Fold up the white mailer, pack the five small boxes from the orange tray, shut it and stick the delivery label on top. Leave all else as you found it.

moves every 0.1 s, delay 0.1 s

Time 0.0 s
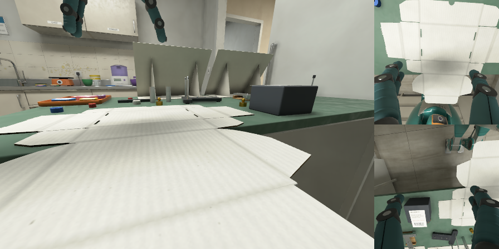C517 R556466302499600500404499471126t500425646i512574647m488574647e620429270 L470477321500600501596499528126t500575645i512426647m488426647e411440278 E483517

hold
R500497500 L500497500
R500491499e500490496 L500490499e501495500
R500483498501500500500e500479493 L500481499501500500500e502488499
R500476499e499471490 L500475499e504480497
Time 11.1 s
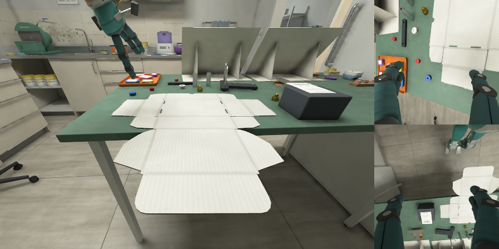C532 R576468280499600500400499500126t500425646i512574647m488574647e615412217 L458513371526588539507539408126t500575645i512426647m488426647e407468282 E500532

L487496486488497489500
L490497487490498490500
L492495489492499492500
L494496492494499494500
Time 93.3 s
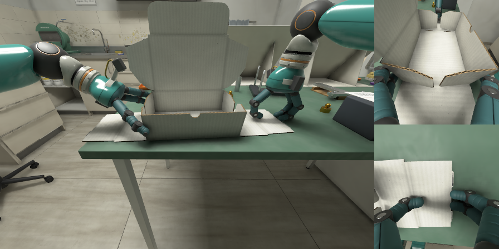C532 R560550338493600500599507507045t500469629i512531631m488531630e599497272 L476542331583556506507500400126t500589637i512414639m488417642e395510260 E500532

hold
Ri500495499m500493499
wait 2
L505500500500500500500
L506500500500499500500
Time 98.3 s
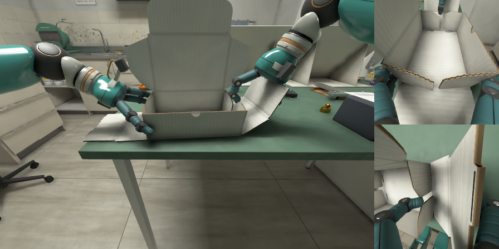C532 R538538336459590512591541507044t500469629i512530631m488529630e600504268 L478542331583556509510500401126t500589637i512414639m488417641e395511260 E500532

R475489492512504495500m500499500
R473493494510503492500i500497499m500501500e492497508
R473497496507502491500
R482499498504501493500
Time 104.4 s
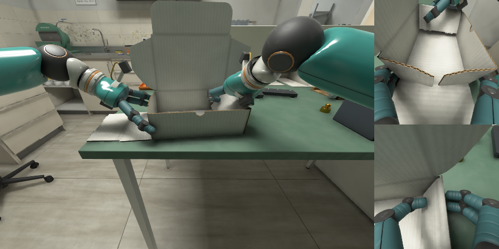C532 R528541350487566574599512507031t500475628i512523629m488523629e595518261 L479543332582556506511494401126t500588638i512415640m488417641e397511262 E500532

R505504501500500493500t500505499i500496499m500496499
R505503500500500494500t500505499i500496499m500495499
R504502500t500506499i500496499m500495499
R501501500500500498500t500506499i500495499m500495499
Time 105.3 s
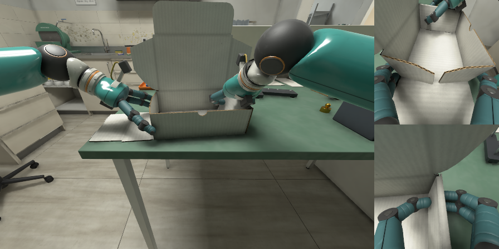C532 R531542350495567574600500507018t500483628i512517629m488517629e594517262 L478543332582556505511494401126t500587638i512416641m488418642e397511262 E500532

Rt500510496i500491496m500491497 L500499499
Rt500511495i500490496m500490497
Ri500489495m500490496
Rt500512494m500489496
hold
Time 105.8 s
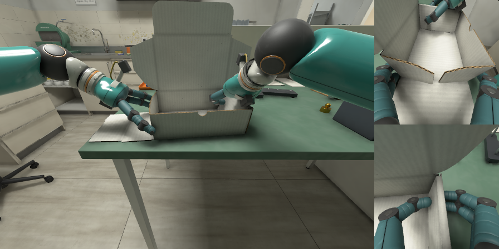C532 R531542350495568574600500507017t500483629i512517629m488517630e594517262 L478543332582556505511494401126t500587639i512416641m488418642e397511261 E500532

R500502502
R500501504
R501501506e499496503
R501501508e499496504
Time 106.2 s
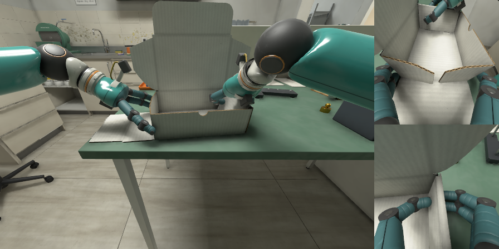C532 R531542351495568573600500507017t500483629i512516629m488517630e593517263 L478543332582556505511494401126t500587639i512416640m488418642e397511261 E500532

R501501508i500489494e498497504
R501500507t500509496i500492495m500492496 Li500498499m500497498
R501500507t500509496i500491495m500491496
Rt500510496m500491496 Li500498499m500497498
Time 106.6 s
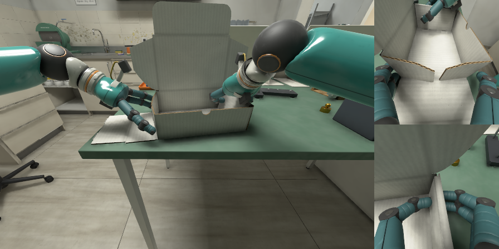C532 R531542354495568573600500507015t500484628i512515629m488516630e593515264 L478543332582556505511494401126t500586639i512415640m488417641e397511261 E500532

Rt500508497i500492495m500492497 Lt500501499
Rt500509496i500491495m500491496
Rt500507497i500492495m500493497
Li500501500
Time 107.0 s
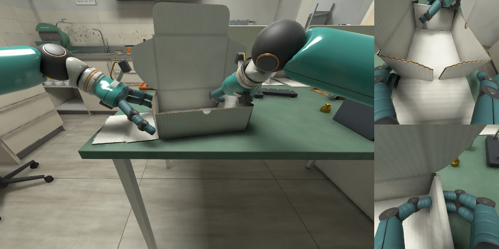C532 R531542354495568573600500507015t500484628i512515629m488517631e593515265 L478543332582556505511494401126t500587638i512413639m488415640e397511261 E500532

hold
Li500502500
R500499501
R500498501
Li500501501
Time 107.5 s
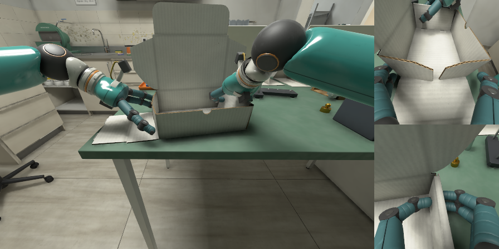C532 R531541354495568573600500507015t500484628i512515629m488517631e593515265 L478543332582556505511494401126t500587638i512414639m488415640e397511261 E500532

hold
R500500500
hold
Li500502501
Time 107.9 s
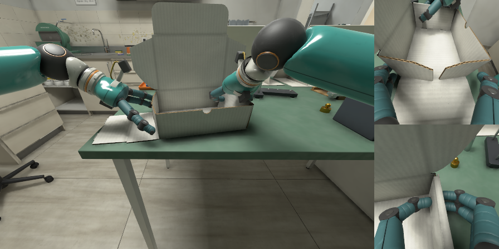C532 R531541354495568574600500507015t500484628i512515629m488516631e593515265 L478543332582556505511494401126t500587638i512414639m488415640e397511261 E500532

Rt500508498i500491495m500491497
hold
R500499500 Li500502502
hold
R500499500
hold
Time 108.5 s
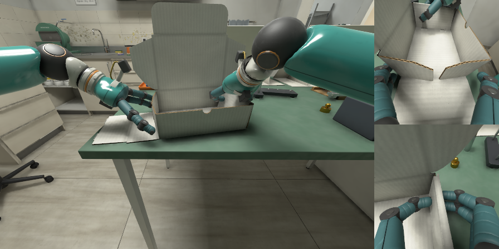C532 R531541354495568573600500507015t500484629i512515630m488516631e593515265 L478543332582556506511494401126t500587638i512414640m488415640e397511261 E500532

hold
Li500503501
R500502500
R500505500t500507497i500492494m500492496
R500507500
R500508500
R500511500t500508497i500490494m500491496
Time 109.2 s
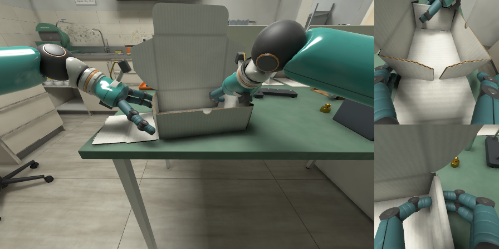C532 R531542354495567574600500507015t500484629i512515630m488516631e593515264 L478543332582556506511494401126t500587638i512415640m488415640e397511261 E500532

R500513500t500509497i500489493m500490495
R501513500
R501513499t500511494i500492497
hold
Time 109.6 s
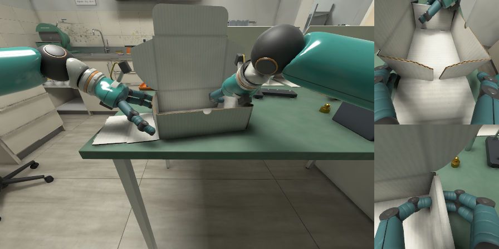C532 R531542355494567574600500507015t500484629i512515629m488516630e592516264 L478543332582556506511494401126t500587638i512414639m488415640e397511262 E500532

R501513499499501499500
hold
Lt500502499i500501500m500498498
Lt500510492i500490493m500489492
L500499501t500512490i500485490m500486491
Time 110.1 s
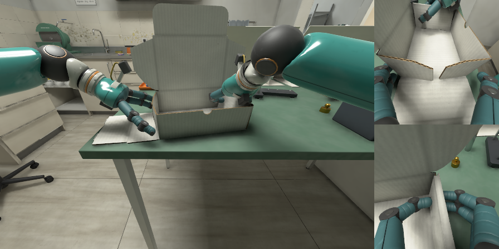C532 R531542355494566575600501507015t500484628i512515629m488517630e592516264 L478543332582556505511494401126t500587638i512414639m488415640e397511262 E500532

L499498501i500484490
Li500493495
Li500499500
Li500503502
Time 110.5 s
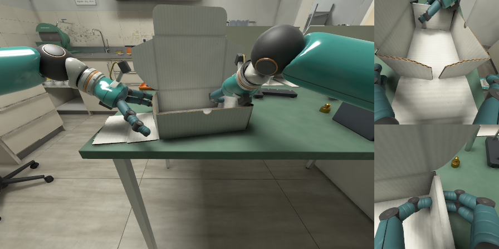C532 R531542355494566575600501507015t500484628i512515629m488516630e592516264 L478543331582556505511494401126t500599628i512399629m488401631e396511262 E500532

L501499501501499500500
L503499501503497500500
L505500501503496500500
L505501501503497500500
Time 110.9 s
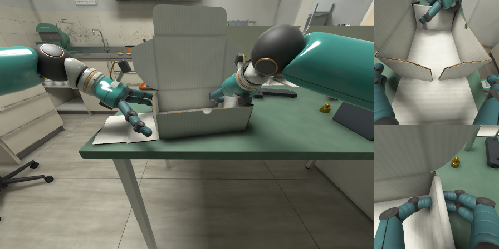C532 R531542355494566575600501507015t500484628i512515629m488516630e592516264 L479543331582556509514496401126t500599628i512401631m488401631e396511261 E500532

L504501501503497501500
L505500502502497500500
L506500502501497500500
L507500503500497500500
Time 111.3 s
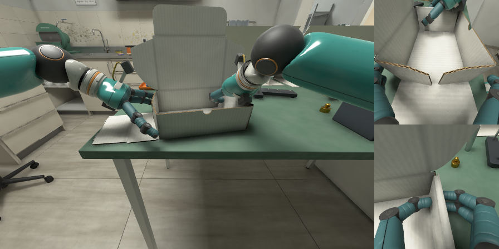C532 R531542355494566575600500507015t500484628i512515629m488516630e592516264 L481543332582556515518500402126t500599628i512401631m488401631e395512259 E500532

L507500503500496500500
L507500503500497500500
L504500502500498500500
L502500502
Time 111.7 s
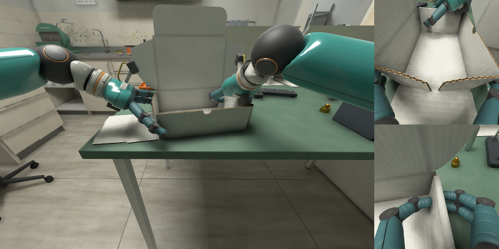C532 R531542355494566575600500507015t500484628i512515629m488516630e592516264 L484543333581556519523500403126t500599628i512401631m488401631e395513259 E500532

hold
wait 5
L501501502
hold
hold
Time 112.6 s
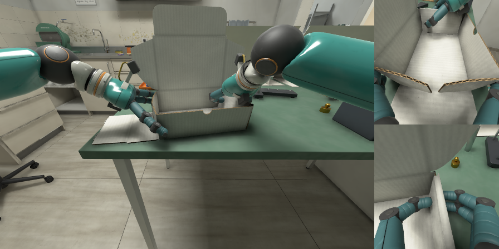C532 R531542355494566575600500507015t500484628i512515629m488516630e592516264 L484543333581556519523500403126t500599628i512401631m488401631e396513259 E500532

Lt500499502i500500499m500501501
Lt500490508m500510506
L499500501t500488510m500512508
Lt500499501i500498499m500511507
L500501501t500499500i500503502m500496497
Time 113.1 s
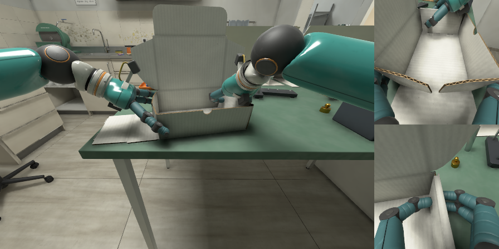C532 R531542355495566575600500507015t500484628i512515629m488516630e592516264 L484543333581556519523500403126t500594633i512403632m488408635e396513259 E500532

Li500505504m500495497
Lt500494504i500511506m500499498
Lm500502501
Li500508504
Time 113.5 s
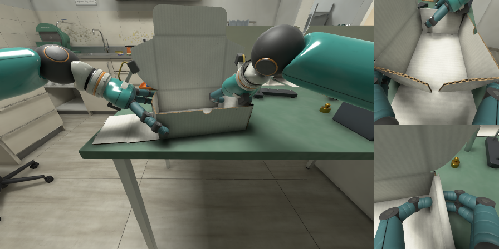C532 R531542355495566575600500507015t500484628i512515629m488516630e592516264 L484543333581556519523500403126t500594632i512405633m488407635e396513259 E500532

L500501501t500496503i500503502
L500501501t500496503i500503502m500501501
L500501501t500496503
Li500504503m500502501
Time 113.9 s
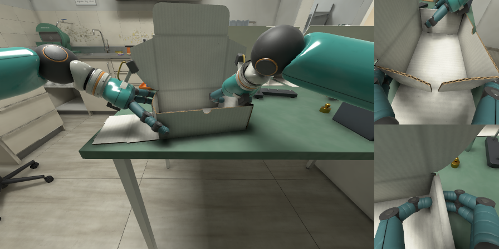C532 R531542355495566575600500507015t500484628i512515629m488516630e592516264 L484542333581556519523500403126t500591635i512409635m488409636e395513259 E500532

Li500505503
Lt500496502m500502500
Li500505503m500501500
L500501501
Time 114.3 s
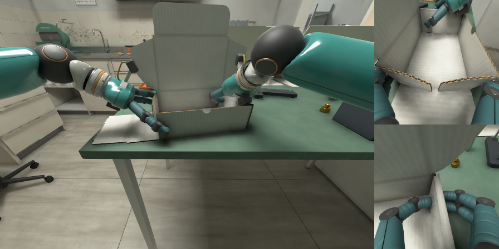C532 R531542355495566575600500507014t500484628i512515629m488516630e592516264 L484542333581556519523500403126t500590636i512410636m488411637e395513259 E500532

hold
Lt500498502
hold
hold
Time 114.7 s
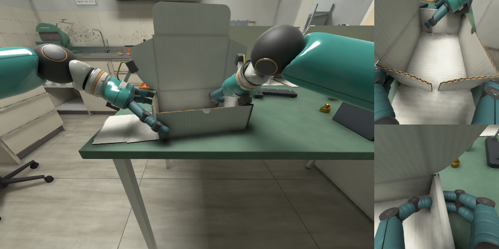C532 R531542355495566575600500507014t500484628i512515629m488516630e592516264 L483542333581556519523500403126t500589636i512411637m488412637e395513259 E500532

R500505500499499500500t500509496i500493498m500491497
R500509500498498499500t500504498i500497499m500496499 Li500504502
R500509500498498499500t500499500i500501500m500500501
R499508499498497499500t500498500i500502500m500502500
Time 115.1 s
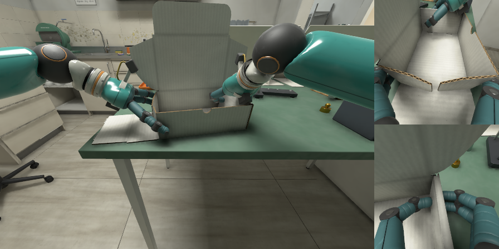C532 R531542355493567574600500509014t500484628i512515629m488516630e593516264 L483542333581556519523500403126t500589636i512412637m488412637e395512259 E500532

R499506500499497499500t500497500i500503500m500503500 Li500503502
R499501501500497500500t500496500i500504500m500504499
R500499500499497500500
R500499500499497500500t500497500 Li500503502
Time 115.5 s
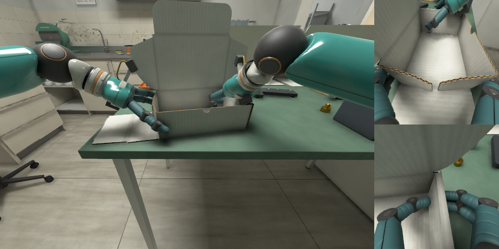C532 R530543355491568573599500513021t500481629i512519629m488519630e594515264 L483542333581556519523500403126t500589637i512413637m488412637e395512259 E500532

R500499501499497500500m500501500 Li500503502m500501500
R500500500499498500500t500498500i500501500m500502500 Lt500498501i500503502
R500500500499498499500t500498500i500501500
R499501500498498498500t500498500i500502500m500502500 Li500503502
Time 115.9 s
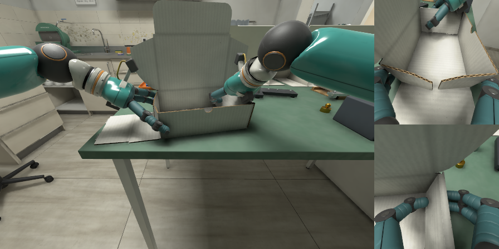C532 R530542355488569572599500517027t500477629i512521630m488522630e595514264 L484542333581556519523500403126t500588637i512413638m488413637e395512259 E500532

R499504500495499497500i500501500m500501500
R499508500493500495500i500501501m500499501 Lt500498501
R500510501492500494500t500500501m500499500
R500510501493500495500t500501501i500501501m500499500
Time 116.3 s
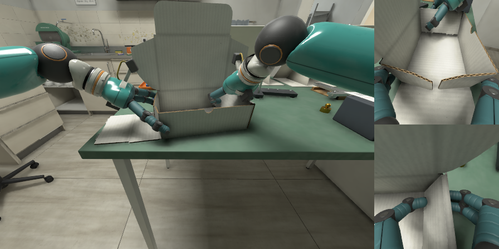C532 R530543355490574567598496519032t500475629i512524630m488524630e593512267 L484542333581556519523500403126t500587637i512414638m488413637e395512259 E500532

R500506500496500497500t500504499i500498499m500499499
Rt500505499i500497499m500498499 Li500504502m500500501
Lt500498502m500501501
Rt500503499m500498499 Lt500497502i500505502m500502501
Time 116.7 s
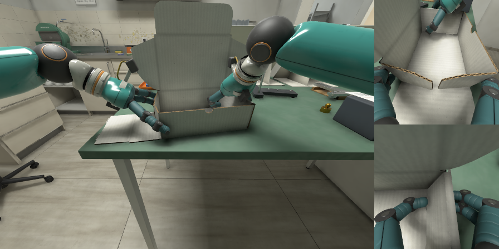C532 R530546355494578562598493519029t500477629i512524630m488523630e591511269 L484542333581556519523500403126t500587637i512414639m488413637e395512259 E500532

Rm500498499 Lt500496503m500503502
R500501500t500505497i500494498m500495498 Lt500495503i500506503m500503502
Rt500509495i500491496m500491496 Lt500494503m500503502
R500501500499500501500t500507497i500492497m500493498 Lt500493504i500506504m500504502
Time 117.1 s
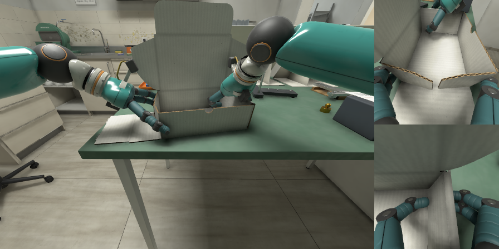C532 R530546355493578562598493519026t500479628i512523630m488522630e591511269 L483542333581556519523500403126t500587638i512415639m488415639e395512259 E500532

R500501500m500494498 Lt500493504i500507504
R500500500500500502500t500505498i500493497m500494498 Lt500495503i500506503m500503502
R500500500500500503500t500507497i500492497m500493497 Li500506503m500503502
R501500500499500504500t500505497i500493497 Lt500497502i500504502
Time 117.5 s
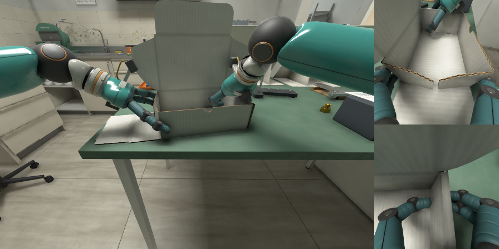C532 R531546355492579561598494519020t500483627i512520629m488519629e591511269 L483542333581556519523500403126t500584640i512416640m488418640e395512259 E500532

R501499500499500505500t500506498i500493498m500493498 Lt500498501i500502501m500502501
R501499500499501506500 Lt500499501i500500501m500499500
R501500500499501506500t500506498i500493498m500493498 Lt500499500i500499500m500498499
R501499501499500506500t500507498m500492498 Lm500497499
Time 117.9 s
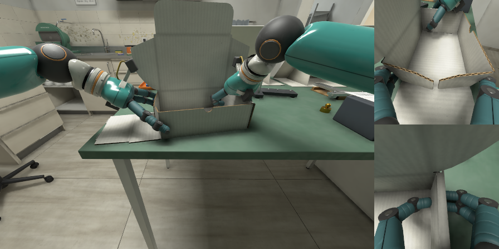C532 R531546355486579560598503519017t500483628i512518629m488518629e593512267 L483542333581556519523500403126t500585639i512416640m488418641e395512259 E500532

R501499501499500506500t500507497 Lt500499501m500496498
R501500500499500505500t500508496i500494498m500492497 Lt500500501
Rt500509495i500493497m500491496
R500500500t500511494i500493497m500490496
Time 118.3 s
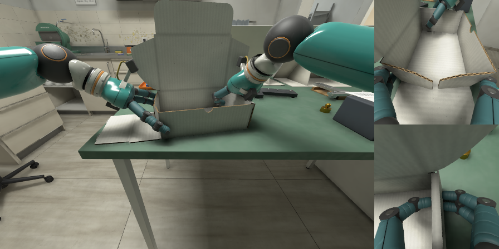C532 R531545355480578559598511519015t500484629i512516629m488517629e594512266 L483542333581556519523500403126t500586639i512414639m488415640e395512259 E500532

Rt500511493i500492496m500489495 Lt500498500i500501500m500499499
Rt500512493i500491496m500488495
hold
Rm500488495 Lt500499501i500501501
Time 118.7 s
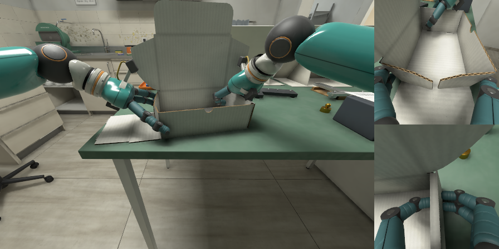C532 R531545355479578559597512519013t500486628i512515629m488516629e594512266 L483542333581556519523500403126t500587638i512414639m488413639e395512259 E500532

Rt500511494i500491497m500488495 Lt500496503i500503502m500503501
Lt500495503i500504502
hold
Li500504502m500501501
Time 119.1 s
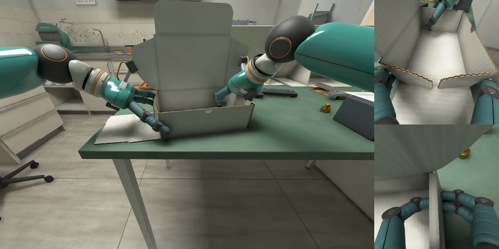C532 R531546355479578559597512519010t500488628i512514630m488515630e594512266 L483542333581556519523500403126t500586638i512413639m488415639e395512259 E500532

hold
Lt500497502i500504503
hold
R499500499500500501500
R499500499500500503500e503499499
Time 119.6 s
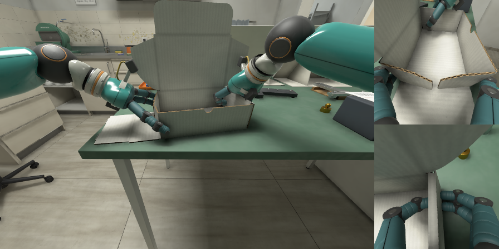C532 R532546355479578559598512519008t500489628i512513630m488515630e594512266 L483542333581556519523500403126t500586639i512413639m488415640e395512259 E500532

R499500499499500505500 Lt500497502
R499499500499500506500t500510494i500491496m500487494 Lt500498501i500504502m500499499
R499499500499500506500 Li500503501m500498499
R499499499499500506500t500510494i500491496m500486494 Lt500498501i500502501
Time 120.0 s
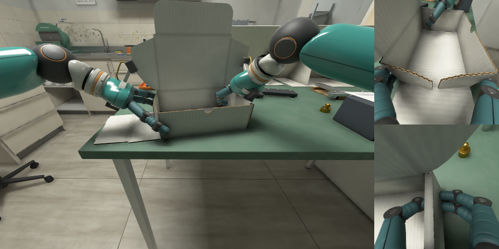C532 R532546355475577558597518519006t500490628i512512630m488514630e596512265 L483542333581556519523500403126t500587638i512414639m488415639e395512259 E500532

R499499499499500506500 Li500502501
R499499500499501506500 Lt500497502i500504502m500501500
R499499500499501506500 Lt500496503m500502501
hold
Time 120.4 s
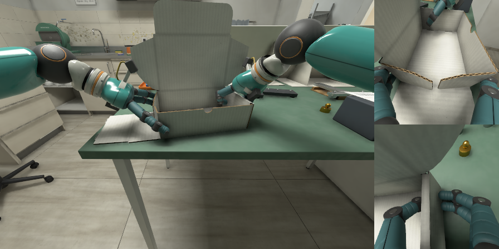C532 R532545355470576557595524518006t500489629i512511630m488514630e597513264 L483542333581556519523500403126t500587638i512414639m488414639e395512259 E500532

Lt500496502
Lt500497502
Lt500498501i500503502m500499499
hold
Lm500498499
R499500500500500500500 Li500503502
R498500499501500497500 Lt500497502m500500501
R498501499502500494500 Lm500501501
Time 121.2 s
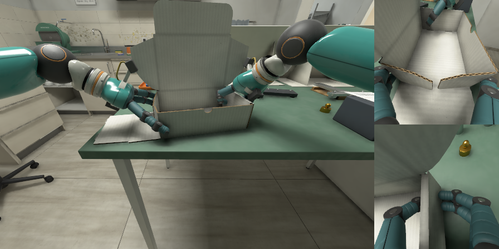C532 R532545355468576557595526518007t500489629i512511630m488515630e597513263 L483542333581556519523500403126t500587638i512414639m488414639e395512259 E500532

R498501500503500493500
R498501500503501493500 Lt500498501m500500499
R499501499503501492500 Li500502501m500499499
R499502499504500492500
